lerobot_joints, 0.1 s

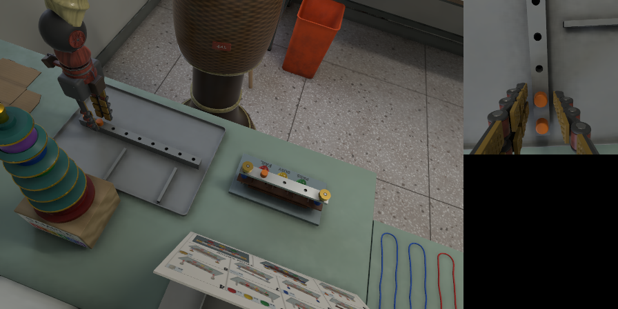R joints 32 34 39 80 0 27 -106, 519 -308 53, 0 0 -100, 96 -28 0, 32. Torso joints 340. Base. Camera 1016 -1 743, -53 8 -84, -6 99 13
{"j1.pos": 32.4, "j2.pos": 33.6, "j3.pos": 39.2, "j4.pos": 80.5, "j5.pos": 0.4, "j6.pos": 26.6, "j7.pos": -106.5, "grip.pos": 24, "t1.pos": 339.8, "forward.pos": 0.0, "left.pos": 0.0, "turn_left.pos": 0.0}

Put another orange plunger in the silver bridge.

{"j1.pos": 32.4, "j2.pos": 33.6, "j3.pos": 39.1, "j4.pos": 80.5, "j5.pos": 0.4, "j6.pos": 26.6, "j7.pos": -106.5, "grip.pos": 0, "t1.pos": 339.8, "forward.pos": 0.1, "left.pos": 0.0, "turn_left.pos": 0.0}
